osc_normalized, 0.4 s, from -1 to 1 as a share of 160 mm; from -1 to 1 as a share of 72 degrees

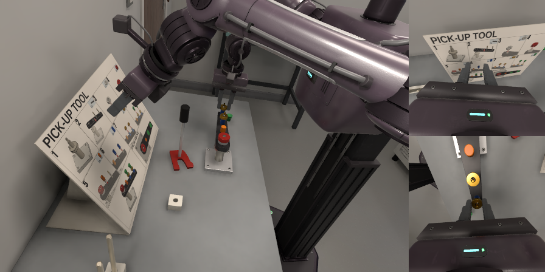R 345 -138 126, 0 0 -100, 98 -20 0, 24. L 650 142 282, 57 -21 -79, -35 -94 0, 30. Base. Camera 569 608 584, -18 -77 -62, -98 11 14

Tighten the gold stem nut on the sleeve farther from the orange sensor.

[0.000, -0.001, -0.001, 0.001, -0.002, -0.629, 1.00, 0.000, 0.000, 0.000, 0.000, 0.000, 0.000, 0.46, 0.000, 0.000, 0.000]
